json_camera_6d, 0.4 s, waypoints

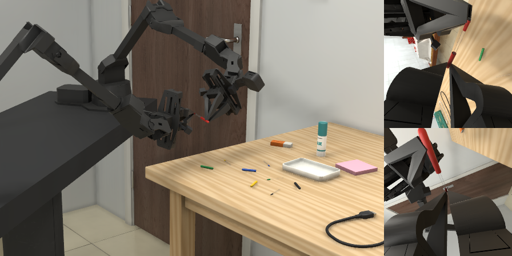R -7 -39 1688, 51 -19 84, -14 94 31, 2. L 46 -27 1647, -36 74 -57, 47 67 58, 5. Camera 548, 1 -96 -27
{"right": {"position": [-0.007, -0.039, 1.688], "rotation": [0.846, 0.274, -0.458, -0.140, 0.942, 0.305], "gripper": 0.002}, "left": {"position": [0.046, -0.027, 1.647], "rotation": [-0.808, 0.061, 0.586, 0.469, 0.667, 0.578], "gripper": 0.005}}

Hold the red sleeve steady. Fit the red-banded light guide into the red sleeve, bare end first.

{"right": {"position": [-0.007, -0.038, 1.687], "rotation": [0.846, 0.273, -0.457, -0.140, 0.942, 0.304], "gripper": 0.000}, "left": {"position": [0.046, -0.027, 1.647], "rotation": [-0.808, 0.060, 0.586, 0.469, 0.667, 0.579], "gripper": 0.001}}
